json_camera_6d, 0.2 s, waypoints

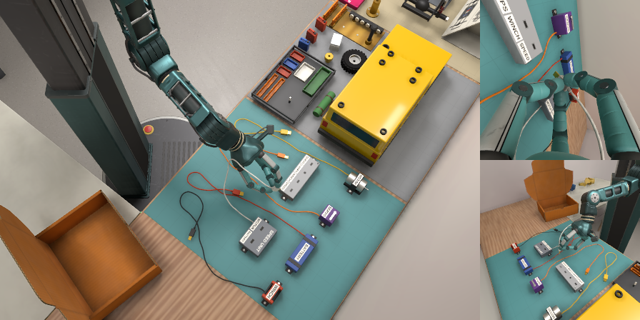R 89 66 1236, 62 75 22, -16 40 -90, 4, tips 0 -2 149, 12 7 151, -13 7 151. Base. Camera 2056, 0 -39 -92
{"arm": {"position": [0.089, 0.066, 1.236], "rotation": [0.766, -0.529, -0.366, -0.160, 0.395, -0.905], "gripper": 0.004, "thumb": [0.000, -0.002, 0.149], "index": [0.012, 0.007, 0.151], "middle": [-0.013, 0.007, 0.151]}, "base": [0.000, 0.000, 0.000]}

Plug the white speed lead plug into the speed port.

{"arm": {"position": [0.108, 0.061, 1.244], "rotation": [0.763, -0.643, -0.060, 0.141, 0.257, -0.956], "gripper": 0.000, "thumb": [0.000, -0.002, 0.148], "index": [0.004, 0.002, 0.147], "middle": [-0.005, 0.003, 0.147]}, "base": [0.000, 0.000, 0.000]}
